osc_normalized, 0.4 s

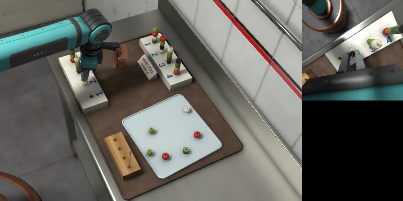R 591 -25 91, -17 12 -98, 57 82 0, 16. Camera 109 -810 1132, 44 42 -79, 74 -67 5

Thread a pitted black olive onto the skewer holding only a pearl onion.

[0.004, 0.005, -0.045, 0.000, 0.000, 0.000, 0.73]
